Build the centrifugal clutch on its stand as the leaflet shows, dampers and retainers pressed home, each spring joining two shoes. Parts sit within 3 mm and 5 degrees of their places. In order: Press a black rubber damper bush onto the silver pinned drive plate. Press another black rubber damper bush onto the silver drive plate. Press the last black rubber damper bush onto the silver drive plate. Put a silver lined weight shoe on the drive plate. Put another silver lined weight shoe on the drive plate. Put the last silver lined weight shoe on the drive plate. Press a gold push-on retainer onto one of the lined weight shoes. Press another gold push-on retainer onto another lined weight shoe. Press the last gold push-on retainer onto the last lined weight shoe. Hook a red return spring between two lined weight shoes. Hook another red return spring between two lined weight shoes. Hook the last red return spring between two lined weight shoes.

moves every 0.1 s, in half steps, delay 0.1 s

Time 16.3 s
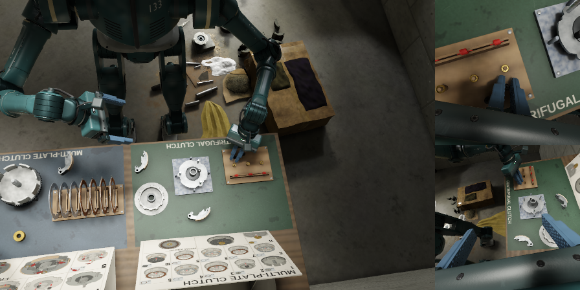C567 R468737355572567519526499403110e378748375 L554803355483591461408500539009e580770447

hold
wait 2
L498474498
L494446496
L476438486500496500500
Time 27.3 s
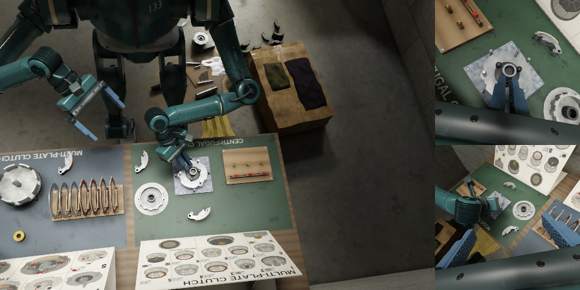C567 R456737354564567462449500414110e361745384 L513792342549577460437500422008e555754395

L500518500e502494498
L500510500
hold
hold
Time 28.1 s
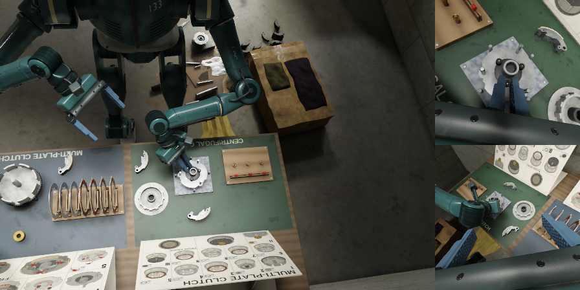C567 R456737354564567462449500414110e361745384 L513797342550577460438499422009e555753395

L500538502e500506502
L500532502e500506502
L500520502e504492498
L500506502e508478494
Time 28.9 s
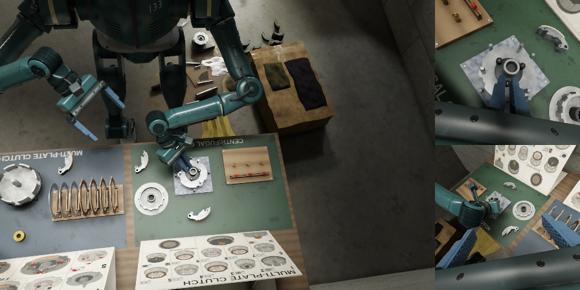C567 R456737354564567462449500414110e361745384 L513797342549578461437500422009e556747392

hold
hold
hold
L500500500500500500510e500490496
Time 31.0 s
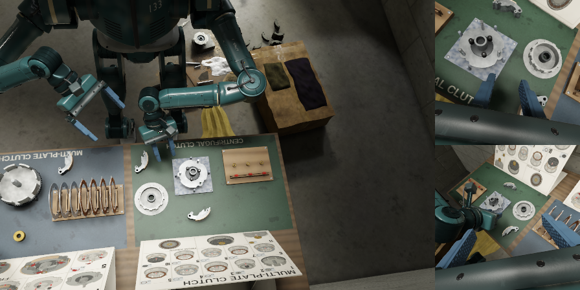C567 R456737353564567462449500414110e362745384 L492786349521583449408500461040e554730387

L450506515504532502500
L450510513506532502500
L454520509506532502500
L458530505506528502500
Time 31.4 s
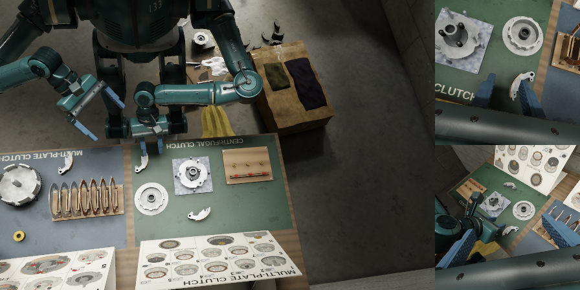C567 R456737354564567462449500414110e362745384 L482787352509585448402500482040e551730386

L472540498504518500500
L488542492502508500500
L498526494
hold
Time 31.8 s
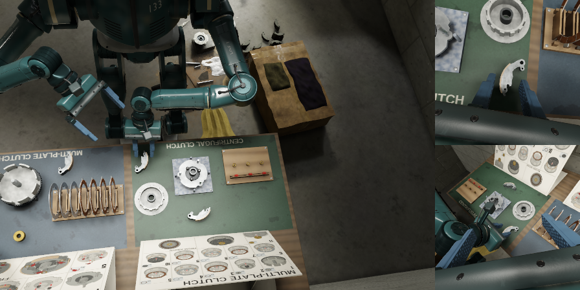C567 R456737353564567462449500414110e362745384 L476795351502587450400500497040e549734385

hold
hold
L500512492500502500500
L500522486e500504500
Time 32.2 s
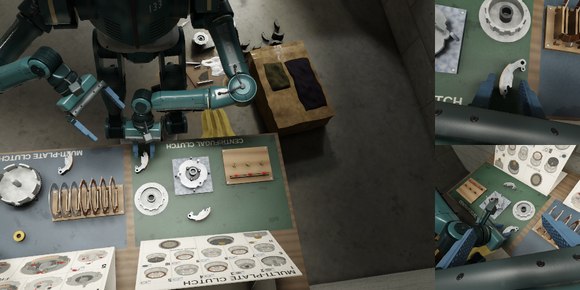C567 R456737353564567462449500414110e362745384 L476797351501587450400500497040e549735385

L500524490e498506500
L500518496e496506500
L500512502
hold
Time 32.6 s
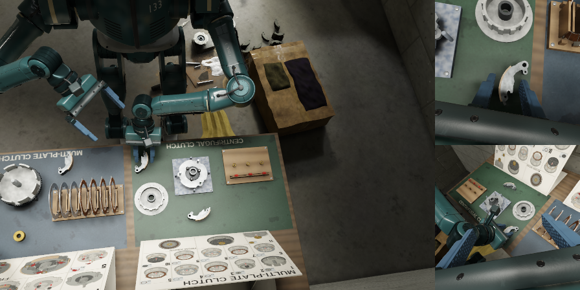C567 R456737353564567462449500414110e362745384 L476802349501587450400500498040e548736385

L500500500
L500500500500500500460
hold
hold
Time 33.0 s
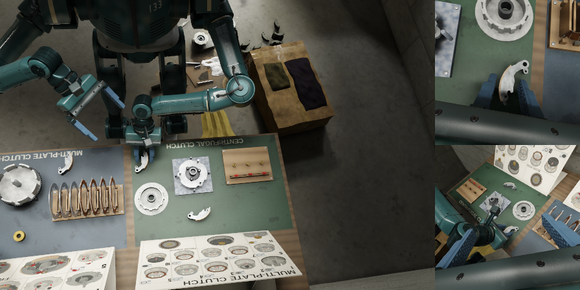C567 R456737353564567462449500414110e362745384 L476802349501587450400500498032e548737386

hold
hold
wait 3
L500474500
L502446498
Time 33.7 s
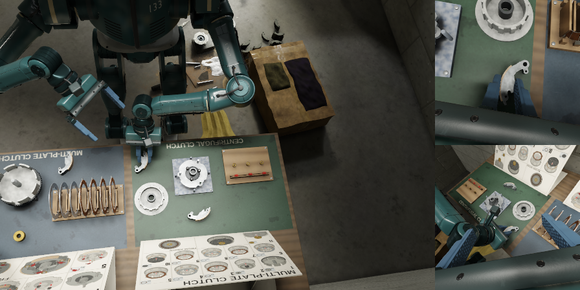C567 R456737353564567462449500414110e362745384 L476802349501587450400500498023e548737386

L510428498
L522424498500498500500
L542430495498494500500
L560444493498492500500
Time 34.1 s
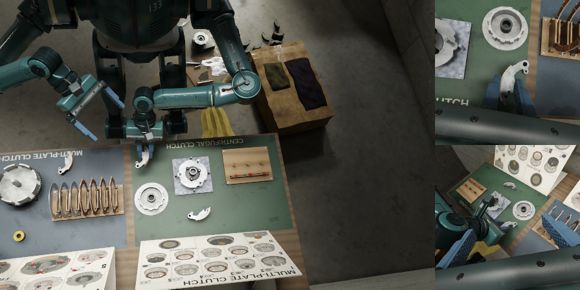C567 R456737353564567462449500414110e362745384 L478788349501587450400500497023e552729386

L578462491500490500500e563472531
L590476488500488500500e567478539
L594490488500488500500e567486545
L596498488500488500500e563494549
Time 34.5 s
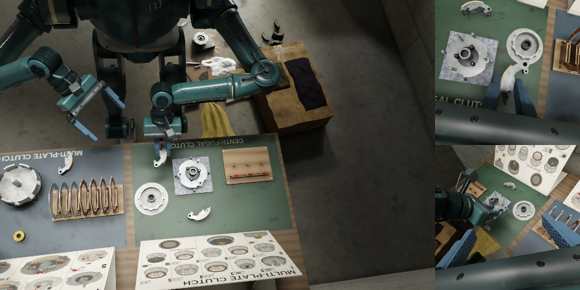C567 R456737353564567462449500414110e361745385 L495778347505587450401500490023e565723392

L598500488500488500500e561494553
L594502488500486500500
L582510491500488498500
L568520493500492498500
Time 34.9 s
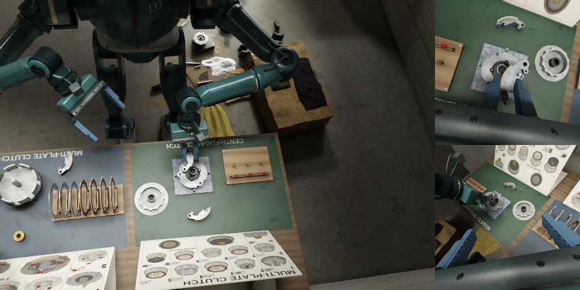C567 R456737353564567462449500414110e362745384 L516779345509587451402499480023e578722404

L544532495500494500500
L522536498
L508524500
hold
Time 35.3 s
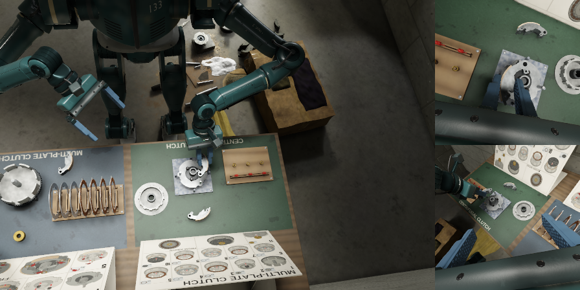C567 R456737353564567462449500414110e362745384 L526785343512587452403500476023e583725409

hold
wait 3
L498498500
hold
hold
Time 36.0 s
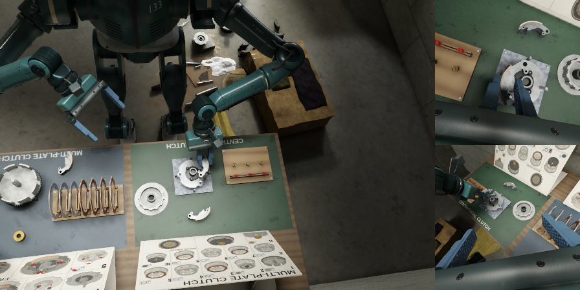C567 R456737353564567462449500414110e362745384 L527786344512587452403500476023e583726410

hold
L500500498
L502502492498502500500
L502504490
L504504490500502500500
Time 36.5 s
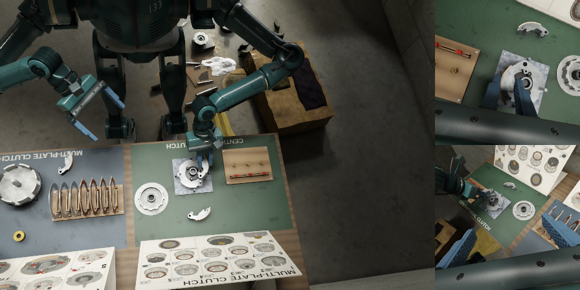C567 R456737353564567462449500414110e362745384 L527786342512587451403500476023e583726409

L502502490
L502504492500502500500
L502508494
L502510498
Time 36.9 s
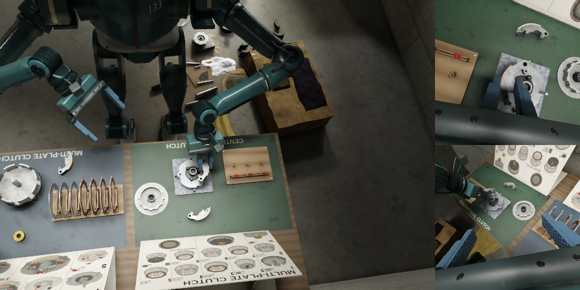C567 R456737353564567462449500414110e362745384 L527788340511587451403500478023e583726409

L500508500
L500508500
L500510500
L500512500
